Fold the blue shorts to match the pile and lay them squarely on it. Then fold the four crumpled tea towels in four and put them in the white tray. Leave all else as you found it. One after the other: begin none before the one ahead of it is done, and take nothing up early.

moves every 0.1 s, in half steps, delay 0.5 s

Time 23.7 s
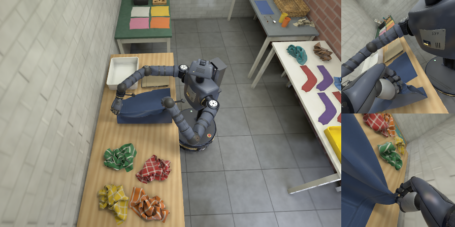C558 R389820460465593499492496400000t517550620i522561626m504554624r488551622l473553609e446793549 L496795458500600500520500402000t515456623i521444626m504447624r487451622l472450609e537797387

R498502539501500498500 L498508571500496500500
R498504539499500497500 L498510571500496500500
R498508539 L498512571
R498510539501502498500 L497516572502496501500
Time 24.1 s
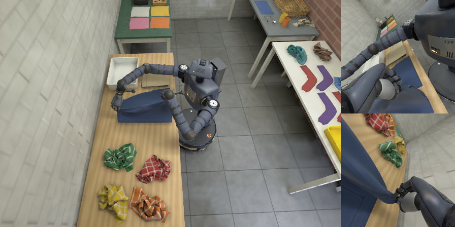C558 R389819467466594499491496400000t517550620i522561626m504554624r488551622l473553609e446793556 L495794472500600500522500402000t515456623i521444626m504447624r487451622l472450609e529793394

R499510538501502498500 L498520571
R500512536499500497500 L498524566500496500500
R499516538499500497500 L499530564500496500500
R498518535 L498532566502496501500
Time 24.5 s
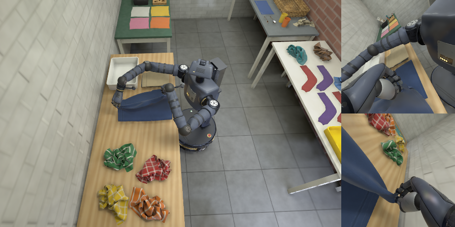C558 R388821477467594499491495401000t517550620i522561626m504554624r488551622l473553609e446794564 L495796490500600500525500403000t515456623i521444626m504447624r487451622l472450609e522789401

R498520535501502498500 L497536564502496501500
R499522533 L497540559499496502500
R500524531499502497500 L498544557499496502500
R499524529499500497500 L499546555502496501500
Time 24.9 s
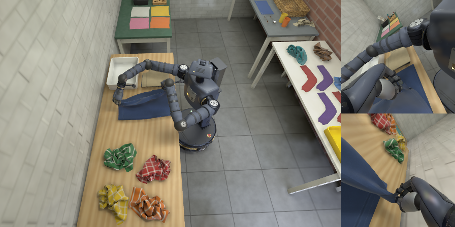C558 R388823484468595499490495401000t517550620i522561626m504554624r488551622l473553609e447796571 L494801502501600500527500404000t515456623i521444626m504447624r487451622l472450609e516787410

R498528530e506506523 L499550551502496501500e484504532
R498528526501500498500 L498552548500496500500e488492528
R499528524499502497500 L500556545500496500500e495474524
R500532522 L500558540502496501500e500464522
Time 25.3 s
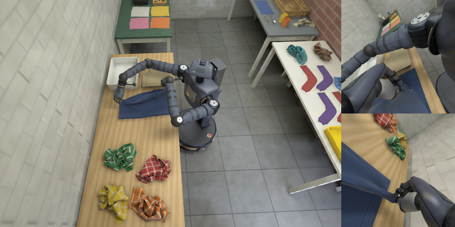C558 R388829492470595499489495401000t517550620i522561626m504554624r488551622l473553609e448799577 L493811517500600500530500405000t515456623i521444626m504447624r487451622l472450609e510788418

R499536520499502497500 L500562536502496501500e502460523
R501534516 L500562531502496501500e502460528
R500528513501500498500 L500552522500496500500e501466525
R500520509 L500536513e499484520
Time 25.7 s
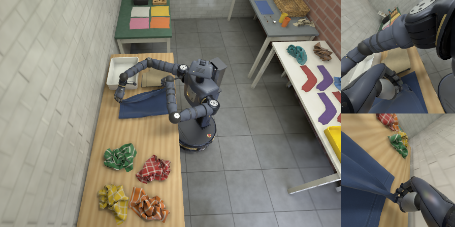C558 R387834496471596499489496401000t517550620i522561626m504554624r488551622l473553609e450801582 L493821526501600500532499405000t515456623i521444626m504447624r487451622l472450609e507787425

R501510503 L501518507
hold
L500500500
hold
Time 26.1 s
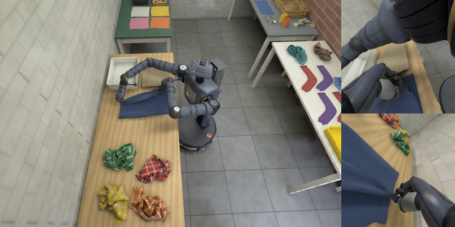C558 R387841500473596499488496401000t517550620i522561626m504554624r488551622l473553609e451804585 L493834533500600500535500406000t515456623i521444626m504447624r487451622l472450609e508779430

R500500500
hold
hold
R500500504498500499500 L501504503
R498504508495500497500 L501510507
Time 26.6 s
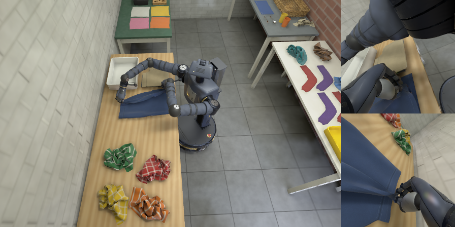C558 R387843501473596499488496401000t517550620i522561626m504554624r488551622l473553609e451805586 L493836534500600500535500406000t515456623i521444626m504447624r487451622l472450609e507778432

R496508516490500497500 L501516512
R496510521488500496500 L500520513
R498510521487500498500 L500522513501500503500
R498510521487500498500 L503522513
R498510521488498496500 L503524513
R497512523488498496500 L500524513e489526513
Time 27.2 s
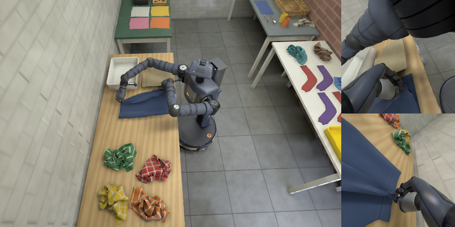C558 R387844502474596496488492401000t517550620i522561626m504554624r488551622l473553609e452806587 L493838535500600500535500406000t515456623i521444626m504447624r487451622l472450609e507779433

R497514523489500499500 L500524513e488534510
R496514522491502500500 L501522512e489534508
R497510519493500501500 L501518507e492530507
R498508513494500499500 L502514505e494526504
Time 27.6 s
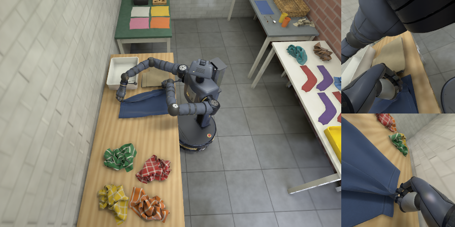C558 R387846506476596488488485402000t517550620i522561626m504554624r488551622l473553609e454809592 L493843538499600500535500406000t515456623i521444626m504447624r487451622l472450609e505781436

Le496518503
hold
L500500500
hold
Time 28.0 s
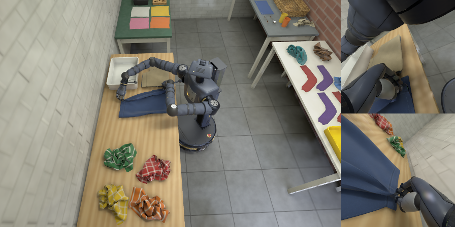C558 R386849511476595480488477403000t517550620i522561626m504554624r488551622l473553609e456811596 L493848540499600500535500406000t515456623i521444626m504447624r487451622l472450609e503788438

hold
hold
hold
hold
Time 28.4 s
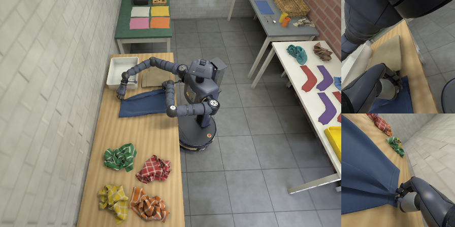C558 R386849512477595479488476404000t517550620i522561626m504554624r488551622l473553609e457812597 L493849541499600500535501406000t515456623i521444626m504447624r487451622l472450609e502790438

R499500502t502520489i498478491m501494497l499501500 Lt504472485i499520491m501507497r500499500l500499500
Rt500506497i499488495m501502499r499507500l499507501 Lt502487494i500509496m500499499r499492500l499493501e499508497
Rt499485503i499502498m500511501r500514500l500510501 Lt501509501i501494499m500488501r500487500l500485501
Rt498474504i499509499m500516501r500517500l500514500 Lt500520502i501486500m500487501r500484500l500481500
Rt498471504i499509499m500516501l500513499 Lt500523502i500486499m500484501r501490499l501487499e499508502
Rm500508500r500507500l500509499 Lt499516501i500490500m500491500r500491500l501493499
Rt500494500i500503500m500502500l500506500 L500500500t500505500i500497500m500496500r500494500l500496500
Ll500497500
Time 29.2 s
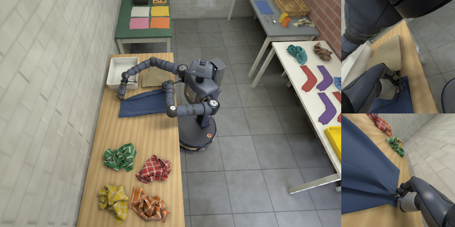C558 R386849512477595479488476404000t517549620i522562626m504556624r487557622l472558610e457812597 L493849541499600500535501406000t515456622i521443626m504444624r487445622l471444610e502792438

Rt500502500
L502500501e498512499
R502498501 Le497518501
R501498503 L501498503
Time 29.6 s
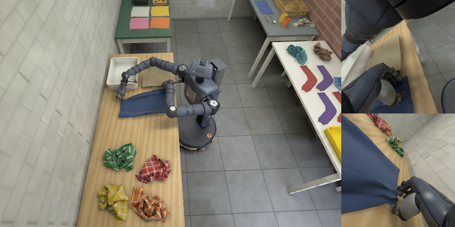C558 R386849512477595479488476404034t515522624i521570625m504571625r487570622l472572609e457812597 L493849541499600500535501406033t515477624i521429625m504430625r487431622l472429609e502793438

hold
hold
R499498502 L500498500
hold
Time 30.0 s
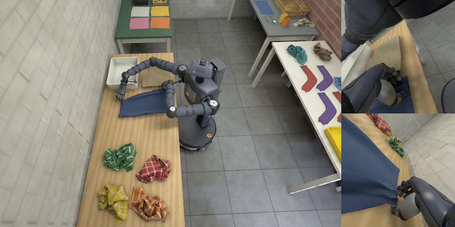C558 R386849512477595479488476404032t515523624i521570625m504570625r487570622l472573609e457812597 L493849541499600500535501406032t515476624i521430625m504430625r487430622l472428609e502795438

hold
R502500501
hold
hold
hold
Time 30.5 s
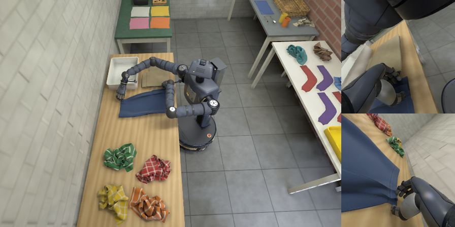C558 R385849513477595479488476404032t515523624i521570625m504570625r487570622l472573609e457812597 L493849541499600500535501406032t515476624i521430625m504430625r487430622l472428609e502795438

R500486500t500492500i500508500m500508500r500508500l500508500 L501486503t500507500i500493500m500493500r500493500l500493500
R501470503t500495500i500505500m500505500r500506500l500505500 L501470503t500504500i500496500m500496500r500495500l500495500
R504452504500502500500t500488500i500512500m500512500r500512500l500512500 L501452503500498500500t500512500i500489500m500488500r500488500l500488500
R508440506501506498500t500489500i500510500m500510500r500510500l501509500 L501442498500494500500t500511500i500489500m500489500r500489500l501491500e509450500
R510434507502512496500 L498438490500486500500t500510500e520416496
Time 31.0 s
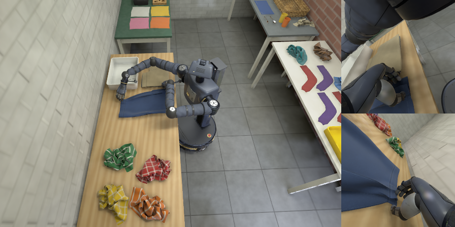C558 R386849513477595479488476404032t515523624i521570625m504570625r487570622l472573609e457812597 L493849541499600500535501406032t515476624i521430625m504430625r487430622l472428609e502795438

R513436511504518493500l501503499 L494440481500478500500e530400493
R517440511504522493500 L490444471499476497500l500498500e538400486
R521442511504522493500r500501500 L487448462499476497500e538422477
R524448510504520493500 L486454457500478500500e532452467
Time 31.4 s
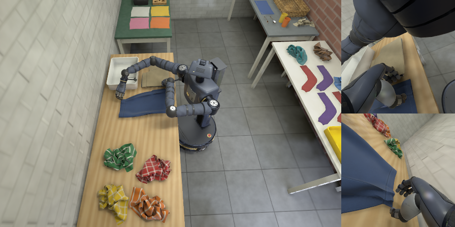C558 R387838514477595480485476404057t515511624i521583625m504583625r487583622l472586610e457809598 L493838542499600500538501408057t515489624i521417626m504417625r487417622l473415609e503789438

R524454510503518495500 L484460452500480500500e528472462
R525460508503516495500 L482464446500482500500
R526464511503516495500 L482470446500482500500
R521472508503512495500 L487476455500486500500
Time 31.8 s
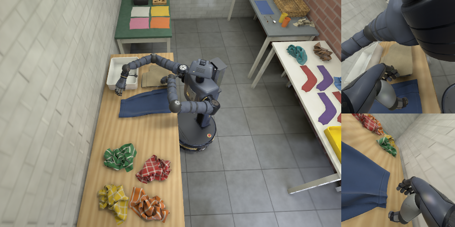C558 R390827516479597485471479407062t515508624i521585625m504585625r487586622l473588609e459803601 L491828536500600500552500415062t515492624i521415625m504415625r487414622l473413609e510769435

R515480505502508496500 L489484468498490499500
R508490502501504498500 L493492483
L498498495
hold
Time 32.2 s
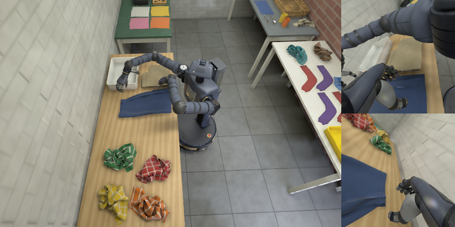C558 R396817519482598490457483411063t515508624i521585625m504585625r487586622l473588609e461800603 L487819524500600500565500424062t515492624i521415625m504415625r487414622l473412609e516764427

hold
L500500500
hold
R504504496 L500502500
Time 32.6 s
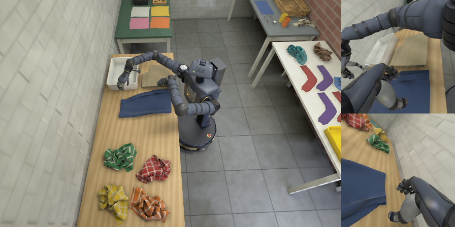C558 R397815519483598491454484412063t515508624i521585625m504585625r487586622l473588609e461799604 L486818521500600500567500426062t515492624i521415625m504415625r487414622l473412609e518763423

R514510485501500498500 L497508501
R524520474503500495500 L496516500
R532532462505500494500e492498489 L494526499
R536540455505500494500e491496487 L494534499502500501500
R536544455505500494500 L494538499
R533548461506500492500 L494544499
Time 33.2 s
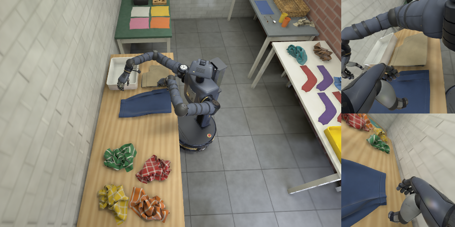C558 R399816518483598491454484412063t515508624i521585625m504585625r487586622l473588609e461799604 L486818521500600499567499426062t515492624i521415625m504415625r487414622l473412609e518764424

R531552464506500492500 L496546500e489512504
R529556468504500491500 L496552498
R526558470504500491500 L498556499
R521564477504500491500 L500562500
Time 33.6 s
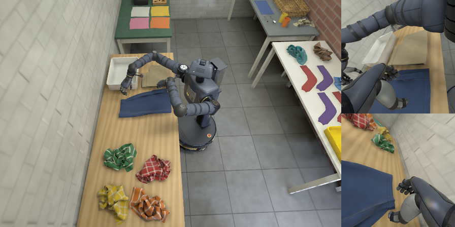C558 R407825509488599495454491412063t515508624i521585625m504585625r487586622l473588609e459799601 L484826521500600500567500426062t515492624i521415625m504415625r487414622l473412609e516767423

R518568482502500492500 L500564500
R513560488499500493500 L500560500
R508546493500500496500 L502548501e484548496
R504528496499500497500 L502530501e487546494
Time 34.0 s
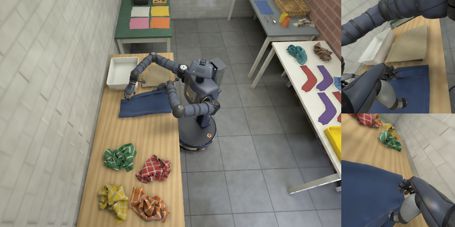C558 R412836503494600499453496412063t515508624i521585625m504585625r487586622l473588609e457801597 L483836521500600500567500426062t515492624i521414625m504415625r487414622l473412609e513771424

R503514499 L500512500
R500502500500500500500
hold
R500498500
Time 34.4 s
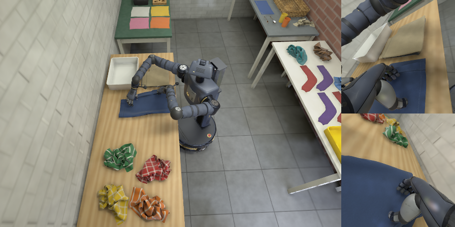C558 R416850500500600500453500412063t515508624i521585625m504585625r487586622l473588609e456805596 L484850521500600500567500426062t515492624i521414625m504415625r487414622l473412609e510780425

hold
hold
R500500500
R500502500 L500502500
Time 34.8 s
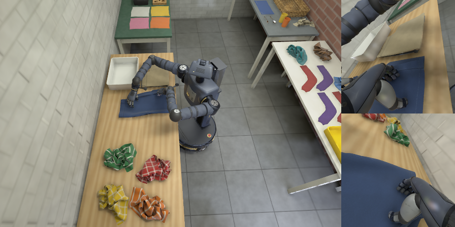C558 R416850500500600500453500412063t515508624i521585625m504585625r487586622l473588609e456805596 L483850521500600500567500426062t515492624i521414625m504415625r487414622l473412609e509783424

R500504500
R500504500
R500504500
L501502498
R500502500
hold
R500502500m500501500 L500500500500498500500
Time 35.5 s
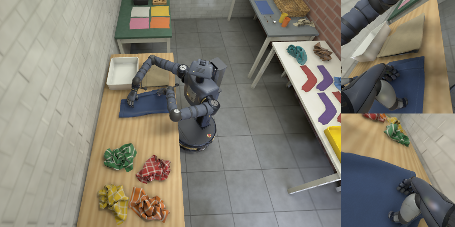C558 R416851500500600500453500412063t515508624i521585625m504585625r487586622l473588609e456806596 L483851521500600500567500426062t515492624i521415625m504415625r487414622l473412609e509783424

hold
hold
Rt500501501
R500502504 L500500504
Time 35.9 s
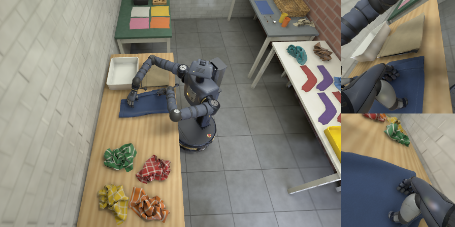C558 R416851500500600500453500412063t515508624i521585625m504585625r487586622l473588609e456806596 L483851521500600500567500426062t515492624i521414625m504415625r487414622l473412609e509783424

R500502509 L501502507
R499504515i500501500 L499502511
R497504519m501500501 L500500513
R498504521t499498500i500500501 L499500515
R497504523 L498502517
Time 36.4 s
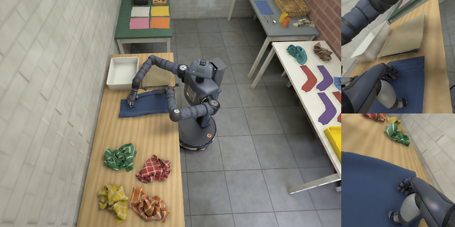C558 R416851500500600500453500412062t515508625i521585625m504586625r487586622l473588609e456806596 L483851521500600500568500426062t515492624i521414625m504415625r487414622l473412609e509783424

R497504523t499497499i500499500m500499500 L498502517
R498504521t499498500i500501500r500498500l500498500 L499502515
R498504521t499505499i500498499m499498499r500496500l500496500 L499502515
R497504523t500513499i500494500m499496499 L501502516
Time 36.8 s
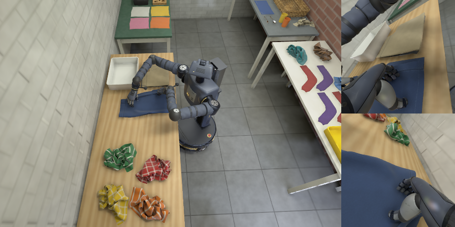C558 R415851503500600500453500412062t516510625i521586625m505587626r487586622l473588609e457806598 L483851523500600500568500426063t515492624i521414625m504415625r487414622l473412609e508783427

R497504523r500497500 L498502517
R497502523i500495500m500495500r500496500l500496500 L498502517
R498502521t499503500i500496500m500495500r500494500l500494500 L501502516
R499502520t499500500r500494500l500494500 L501502516
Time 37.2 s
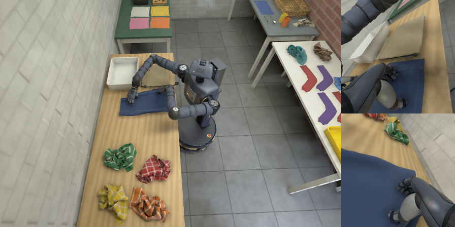C558 R415851507500600500453499412063t516509625i521587626m505587626r487585622l473587609e459806602 L483851526500600500568500426063t515492624i521414625m504415625r487414622l473412609e506784430

R498502517i500497500m500496500r500495500l500496500 L500502513t501499501
R498502513t499498500l500497500 L500502509m500499501
R498502508r500498500 L500502504
Rr500498500
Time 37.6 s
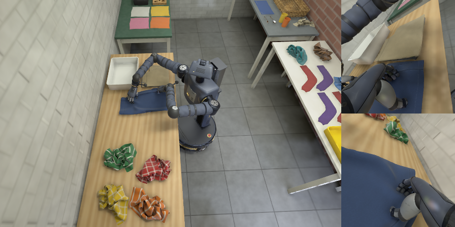C558 R415851511500600500453500412046t517521624i521581625m504583625r487580622l473582609e462806605 L483851530500600500568500426063t515492624i521414625m504415625r487414622l473412609e505784433

Rl500499500 Lt501500500m500499500r500502500l500502500
Rt499499501 Lt501495500i500503500m500502500r500506500l500506500
Lt501490499i500506500m500503499
Lt501486499i500508500m500504500
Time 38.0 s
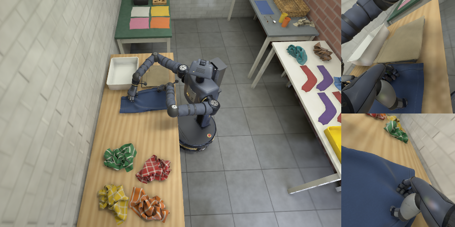C558 R414851514500600500453500412044t517520624i521579625m504579625r487575622l473576609e463806606 L483851532500600500568500426063t514492625i521415625m504415626r487414622l473412609e505784435

Rm500498500r500499500l500499500 Lt501490499m500505500r500504500l500503500
Lt501493499i500506499m500506499r500506500l500505500
Lm500506500r500507500l500507500
Ri500498500r500499500l500499500 Lt500499500i500504500m500505500r500506500l500506500
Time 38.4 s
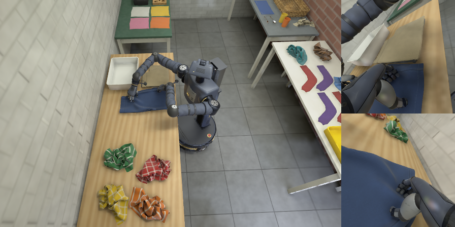C558 R414851515500600500453500412045t516519624i521579625m504579625r487573622l473575609e463806606 L483851532500600500568500426055t515488625i521418625m504417625r487419622l473418609e505784435

L500502500m500504500r500504500l500504500
Lr500503500l500503500
Rt499500500 Lr500503500
Lm500502500l500502500
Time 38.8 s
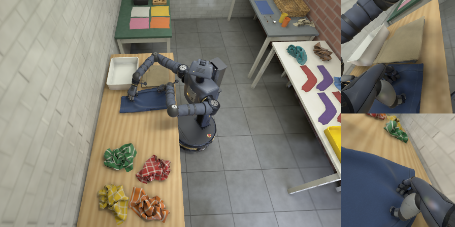C558 R414851515500600500453500412044t516519625i521579625m504577625r487572622l473574609e463806606 L483851532500600500568500426043t515480624i521424625m504422625r487425622l473423609e504784435

hold
Rm500499501 Lt500501500r500501500
R500492500t499497500i500502500m500502501r500503500l500503501 L500492500t500503501i500498501m500498501r500497500l500497500e499506497
R500476500t499488501i500510501m500510501r500514501l499513500 L500476500t500512501i500489501m500488501r500485501l500488500e498514490
R500458500500502500500t499480500i500517500m500518500r500520501l500521498 L499460497500498500500t500519500i500481500m500480500r500480501l500479498e501506489
R502448501498508499500t499481499i500516499m500517499r500517500 L499448497503492499500t500519500i500481499m500481500r500477500l500479497e506484492
R507452504496518498500i500510499r500514499 L496452491503484499500m500488499r500485499e508476493
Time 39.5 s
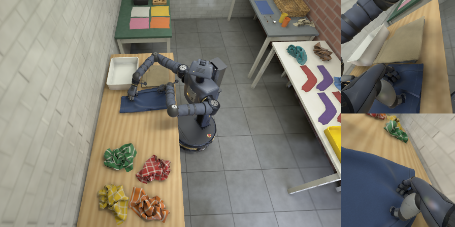C558 R414851515500600500453500412043t516519625i521578626m504577625r487572622l473574609e463806606 L483851532500600500568501426041t515481624i521425625m504426625r487431622l472429609e504784435

R512464508495526497500l500504498 L490464484505476498500r500491499e508482488
R517474515495528497500 L482476473505472498500l500498499
R523480521495528497500 L475480461505472498500
R530480526495530497500 L467482450505472498500
